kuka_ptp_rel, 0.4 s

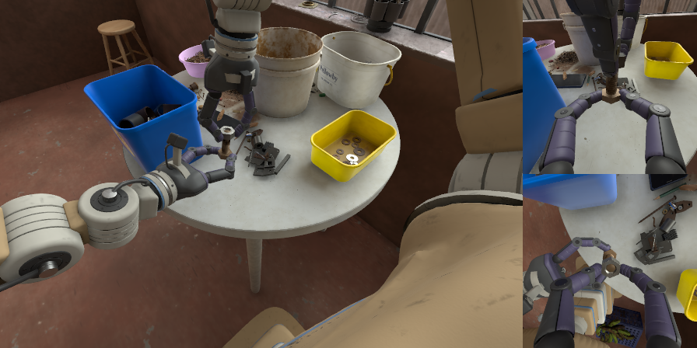R joints 144 33 -125 107 -62 33 -101, 422 -237 154, 9 15 -98, -9 -98 -16, 22, tips 0 -18 146, 0 20 147. L joints 100 -5 -121 87 11 -18 -169, 428 -222 99, 28 -91 -31, -96 -29 -1, 20, tips 0 20 146, 0 -16 145. Torso joints 305. Camera 108 -52 449, 49 -43 -76, -65 -76 0

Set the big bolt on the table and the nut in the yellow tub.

R: PTP_REL {A1 0.57, A2 -0.51, A3 -1.00, A4 -0.36, A5 0.52, A6 0.59, A7 -42.16}
R: GRIP(7.1)
R: SET_index({index_x 0.0, index_y -1.1, index_z -1.2})
L: PTP_REL {A1 0.12, A2 0.04, A3 0.07, A4 0.09, A5 -0.07, A6 -0.02, A7 0.06}
L: GRIP(4.6)
